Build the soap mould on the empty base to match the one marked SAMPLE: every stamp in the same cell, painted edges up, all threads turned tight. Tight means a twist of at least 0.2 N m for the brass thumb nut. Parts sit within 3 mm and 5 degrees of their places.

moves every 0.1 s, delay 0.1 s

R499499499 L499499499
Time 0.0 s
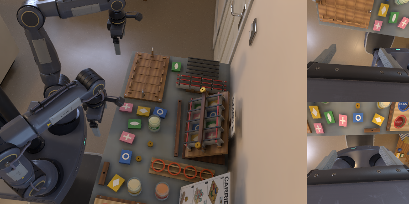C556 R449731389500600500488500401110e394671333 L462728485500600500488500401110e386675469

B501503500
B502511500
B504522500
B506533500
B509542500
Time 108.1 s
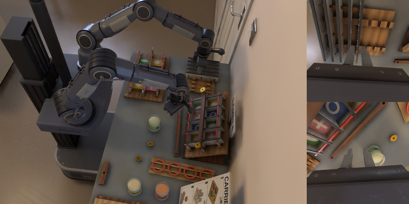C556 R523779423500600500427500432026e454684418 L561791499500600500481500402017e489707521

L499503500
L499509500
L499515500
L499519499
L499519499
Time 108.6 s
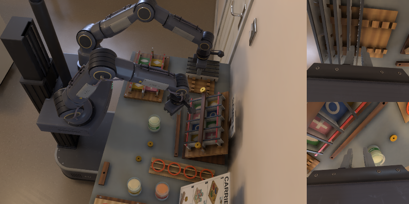C556 R524779423500600500427500432026e454684418 L561796499500600500481500402017e490709521

L498515500
L498510500
L499505500
hold
hold
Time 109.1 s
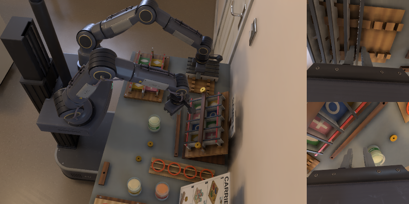C556 R524779423500600500427500432026e454684418 L561803499500600500481500402017e492711520

L499499500500499500484
hold
hold
hold
hold
hold
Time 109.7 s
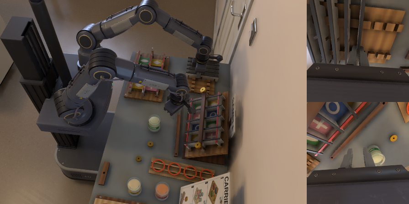C556 R524779423500600500427500432026e454684418 L561803499500600500482500402005e492711520

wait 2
L499491500
L498481500
L497467500
L493461500
L480461501
L465466502
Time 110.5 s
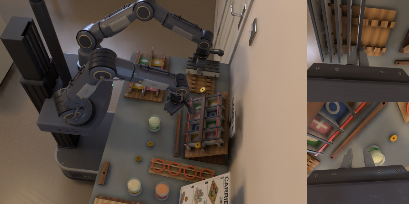C556 R524779423500600500427500432026e454684418 L560791499500600500482500402005e488706521

L454475503
L449485503
L448493503
L446496503
L446498504
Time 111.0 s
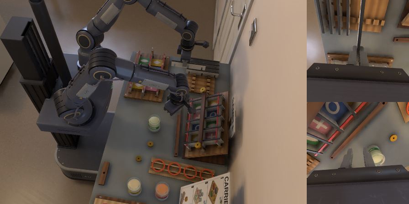C556 R524779423500600500427500432026e454684418 L537780501501600500482500402005e471688528

L447499503
L446499503
L446499503
L447499503
L448501503
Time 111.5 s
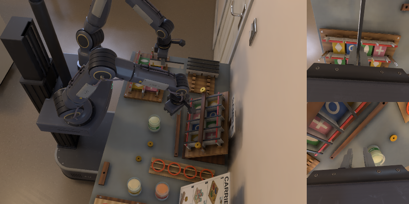C556 R523779423500600500427500432026e454684418 L509780503501600500482500402005e452678535

L453506503
L460512502
L475516501
L490516500
L498511500
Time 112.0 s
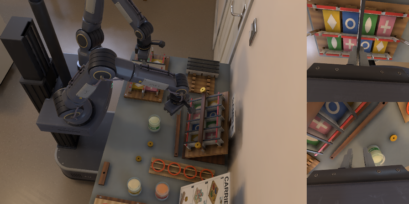C556 R523779423500600500427500432026e454684418 L488785504501600500482500402005e441675541

hold
hold
hold
L499505500
L499511500
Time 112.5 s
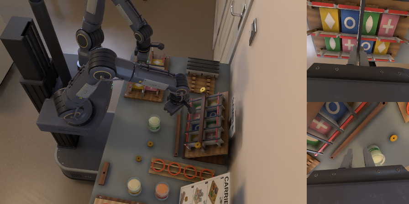C556 R523779423500600500427500432026e454684418 L488787504500600500482500402005e443675540

L500514500
L500514500
L499513500
L499512500
L499510500
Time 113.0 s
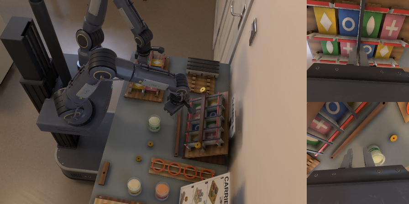C556 R524779423500600500427500432026e454684418 L488794504500600500482500402005e448676537

L499508500
L499504500
hold
hold
L499502500
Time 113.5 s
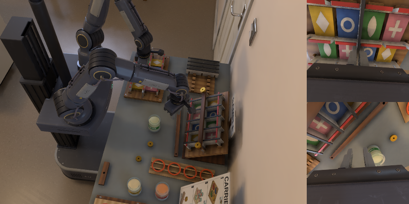C556 R524779423500600500427500432026e454684418 L488798504500600500482500402005e451677535

L499504500
L499504500
L500502500500499499511
hold
hold
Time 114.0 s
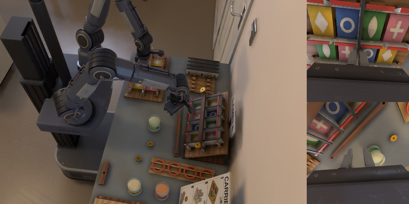C556 R524779423500600500427500432026e454684418 L488799504501600500483500401005e452677534

hold
hold
hold
L499498500
L499490500
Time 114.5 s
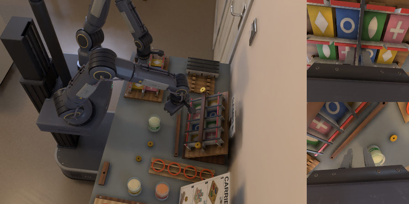C556 R524779423500600500427500432026e454684418 L488800504501600500483500401016e452677534

L500480500
L508471500
L518468500
L533476501
L546488502500501501500
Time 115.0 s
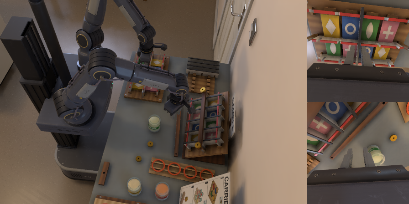C556 R523779423500600500427500432026e454684418 L493788504501600500483500401016e446676538

L553496502
L554499502
L554499502
L554500502
L554500502
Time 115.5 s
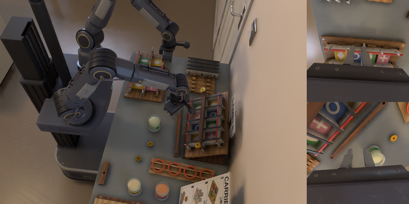C556 R524779423500600500427500432026e454684418 L521786505500600500482500402016e461682533

L554500502
L554499502
L553500502
L551502502
L545506502
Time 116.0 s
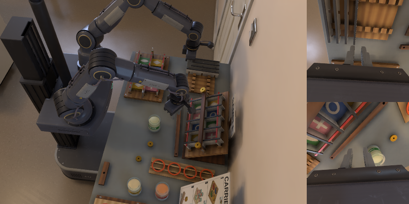C556 R524779423500600500427500432026e454684418 L550786506499600500482500402016e479695528

L531511501
L518514500
L507510500
hold
hold
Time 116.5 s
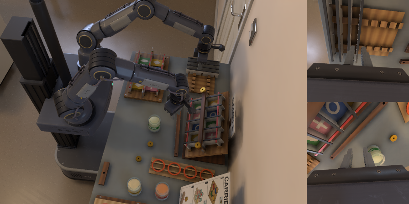C556 R524779423500600500427500432026e454684418 L562792506500600500482500402016e489708524

hold
L499505500
L499511500
L499518500
L499520500
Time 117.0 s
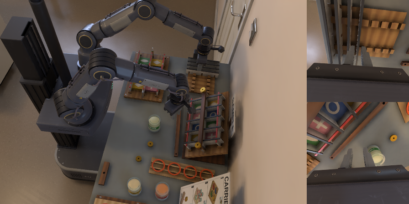C556 R524779423500600500427500432026e454684418 L562795506500600500482500402016e490708524

L499518500
L499513500
L499508500
L499503500
L499500500
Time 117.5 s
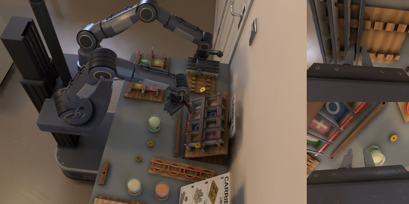C556 R524779423500600500427500432026e454684418 L562802506500600500482500402016e492712524

L499499500500500500484
hold
L499499500
hold
hold
hold
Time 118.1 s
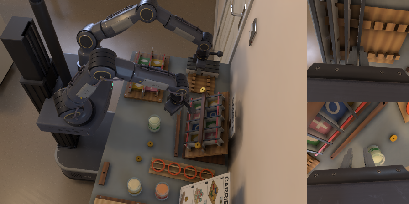C556 R524779423500600500427500432026e454684418 L562802506500600500482500402005e492712524

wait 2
L499490500
L498479500
L496466499
L492459498
L478459495
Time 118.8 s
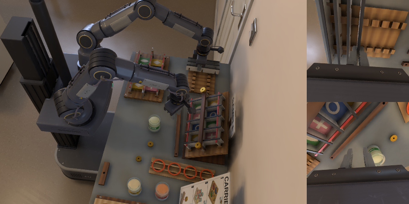C556 R524779423500600500427500432026e454684418 L561793506500600500482500402005e490708524

L462468492
L452478490
L447487489
L445494489
L445497488
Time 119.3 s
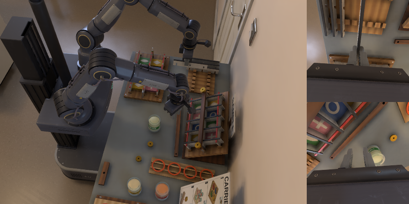C556 R523779423500600500427500432026e454684418 L540780501501600500482500402005e474691527

L444498488
L444499488
L445499489
L446499489
L445499489
